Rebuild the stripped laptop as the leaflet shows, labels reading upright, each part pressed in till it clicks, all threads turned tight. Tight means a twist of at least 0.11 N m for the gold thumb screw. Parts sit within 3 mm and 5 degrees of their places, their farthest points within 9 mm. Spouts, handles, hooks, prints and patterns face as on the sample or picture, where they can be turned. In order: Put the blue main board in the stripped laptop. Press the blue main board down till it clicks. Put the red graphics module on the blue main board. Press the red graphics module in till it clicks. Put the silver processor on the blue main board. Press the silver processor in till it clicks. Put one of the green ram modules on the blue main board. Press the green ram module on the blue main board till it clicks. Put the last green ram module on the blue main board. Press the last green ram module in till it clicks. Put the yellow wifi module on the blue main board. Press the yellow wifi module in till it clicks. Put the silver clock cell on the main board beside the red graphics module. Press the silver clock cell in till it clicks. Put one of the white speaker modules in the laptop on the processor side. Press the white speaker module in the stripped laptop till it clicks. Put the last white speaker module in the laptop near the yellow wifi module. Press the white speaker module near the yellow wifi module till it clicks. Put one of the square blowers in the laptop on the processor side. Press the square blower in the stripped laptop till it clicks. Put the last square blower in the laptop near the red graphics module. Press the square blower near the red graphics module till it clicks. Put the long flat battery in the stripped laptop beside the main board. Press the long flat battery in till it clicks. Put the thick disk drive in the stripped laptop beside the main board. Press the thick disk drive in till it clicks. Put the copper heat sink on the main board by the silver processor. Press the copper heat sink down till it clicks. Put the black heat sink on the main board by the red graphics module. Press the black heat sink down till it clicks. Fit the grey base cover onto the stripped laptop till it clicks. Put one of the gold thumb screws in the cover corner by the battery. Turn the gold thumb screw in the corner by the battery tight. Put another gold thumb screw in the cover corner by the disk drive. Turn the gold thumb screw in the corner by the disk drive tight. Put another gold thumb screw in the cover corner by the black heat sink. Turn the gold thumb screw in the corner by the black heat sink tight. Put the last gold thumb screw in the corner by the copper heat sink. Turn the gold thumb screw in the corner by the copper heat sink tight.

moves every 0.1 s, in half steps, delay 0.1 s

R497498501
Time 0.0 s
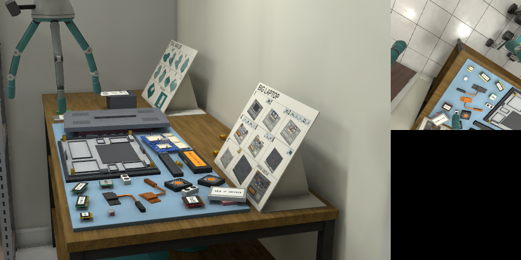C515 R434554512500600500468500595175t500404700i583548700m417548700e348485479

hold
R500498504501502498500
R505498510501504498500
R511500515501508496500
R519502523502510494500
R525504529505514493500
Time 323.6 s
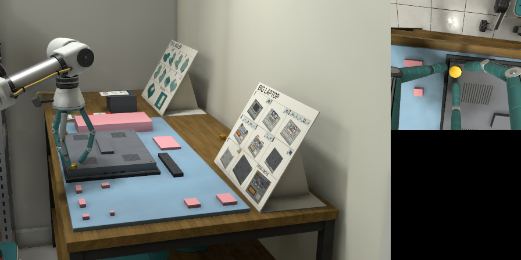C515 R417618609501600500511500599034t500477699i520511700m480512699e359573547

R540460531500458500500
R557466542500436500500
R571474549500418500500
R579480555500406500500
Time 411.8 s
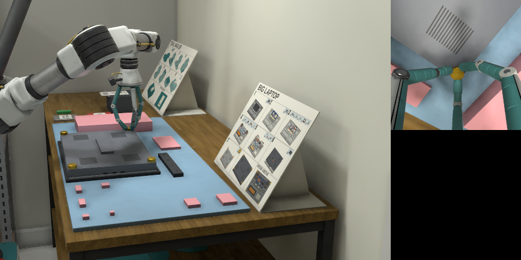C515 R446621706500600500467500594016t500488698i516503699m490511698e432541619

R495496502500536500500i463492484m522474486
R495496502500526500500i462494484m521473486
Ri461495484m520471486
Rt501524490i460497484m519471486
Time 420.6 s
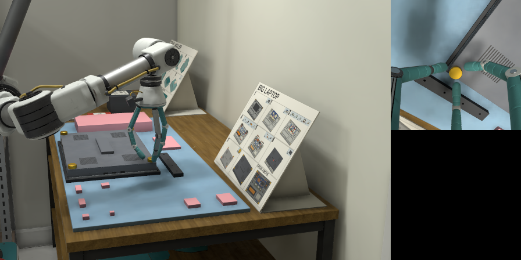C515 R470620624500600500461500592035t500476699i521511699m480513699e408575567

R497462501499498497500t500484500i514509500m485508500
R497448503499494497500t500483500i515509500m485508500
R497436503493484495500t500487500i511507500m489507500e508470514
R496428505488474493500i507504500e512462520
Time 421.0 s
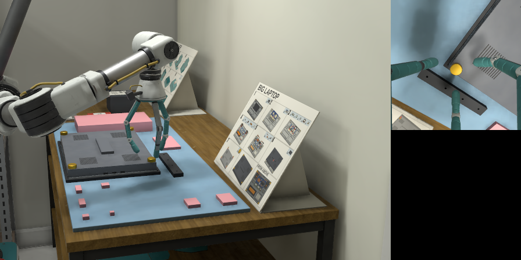C515 R470614624501600499460501592073t500457700i537521699m463521700e408573568

R490420509481458488500e506458517
R484416513479446483500e499456514
R476416518476438478500m499500500e486454508
R468418522478434474500e477462499
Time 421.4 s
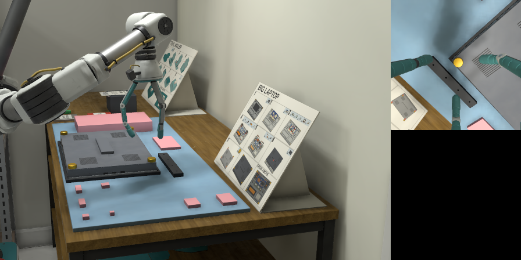C515 R469599625510599489437515576088t500450699i544525699m457525700e409563571

R461426528481434473500e476482490
R459436529483434472500e482504486
R459446527488438471500e484520481
R462452521491442473500e487530480
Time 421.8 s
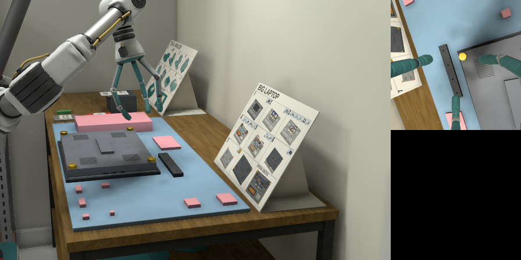C515 R465587629530594486418533546088t500450699i544525699m457525699e406560570

R466460517494454478500e488530480
R473468515497468486500e492522486
R482476514498484493500
R484478513
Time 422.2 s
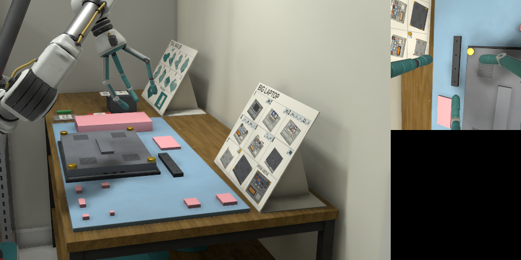C515 R460580633547588493414547518088t500450699i544525699m457525699e404564567

hold
R494492504500500500500
hold
hold
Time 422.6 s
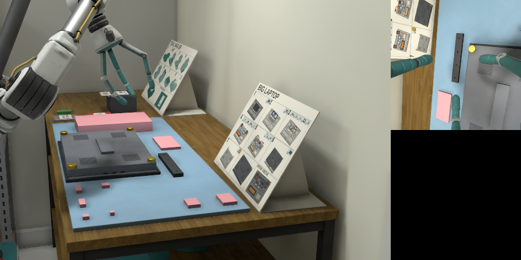C515 R458577634548588494414548515088t500450699i544525699m457525699e404563568

hold
hold
hold
hold
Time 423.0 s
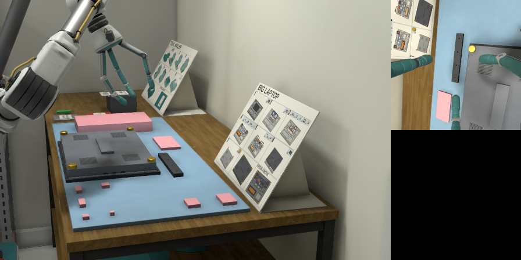C515 R458577634548588494414548515088t500450699i544525699m457525699e404563568

hold
hold
hold
hold
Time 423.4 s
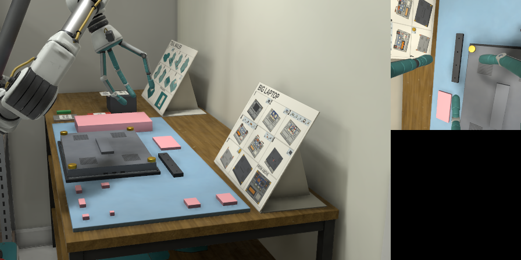C515 R458577634548588494414548515088t500450699i544525699m457525699e404563568

done
